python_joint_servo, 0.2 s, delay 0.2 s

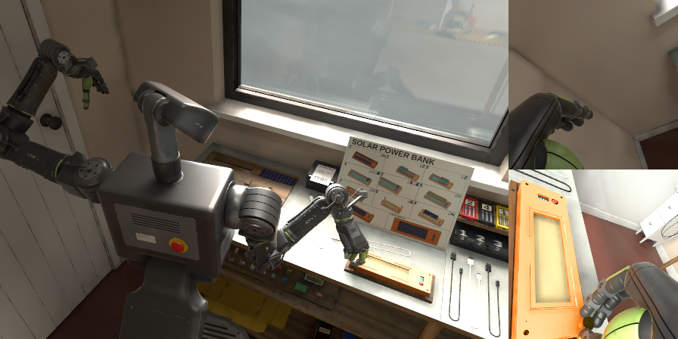R joints 18 -3 44 120 -62 -115 58, 230 -495 50, -1 -2 -100, -72 -70 3, 8, tips 15 37 124, 24 61 126, 6 59 125, -10 43 56, -22 42 51. L joints 109 83 -66 102 89 -97 18, 401 446 394, 0 0 -100, -100 0 0, 96, tips 15 12 123, 21 -106 124, 4 -106 125, -13 -107 122, -28 -104 102. Torso joints 389. Base. Camera -596 -346 1006, 77 17 -62, 24 -97 3
right.servo_j([0.322, -0.052, 0.771, 2.086, -1.079, -2.002, 1.008])
right.gripper.move(0.008)
right.move_thumb(0.015, 0.037, 0.124)
right.move_index(0.024, 0.061, 0.126)
right.move_middle(0.006, 0.059, 0.125)
right.move_ring(-0.010, 0.043, 0.056)
right.move_little(-0.022, 0.042, 0.051)
left.servo_j([1.905, 1.450, -1.153, 1.775, 1.557, -1.685, 0.317])
left.gripper.move(0.096)
left.move_thumb(0.015, 0.012, 0.123)
left.move_index(0.021, -0.106, 0.124)
left.move_middle(0.004, -0.106, 0.125)
left.move_ring(-0.013, -0.107, 0.122)
left.move_little(-0.028, -0.104, 0.102)
torso.move(0.389)
base.move(0.000, 0.000, 0.000)

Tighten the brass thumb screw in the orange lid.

right.servo_j([0.189, -0.024, 0.729, 2.201, -0.875, -1.954, 0.847])
right.gripper.move(0.018)
right.move_thumb(0.015, 0.032, 0.124)
right.move_index(0.024, 0.066, 0.126)
right.move_middle(0.006, 0.064, 0.125)
right.move_little(-0.021, 0.041, 0.052)
left.servo_j([1.905, 1.452, -1.153, 1.776, 1.557, -1.685, 0.317])
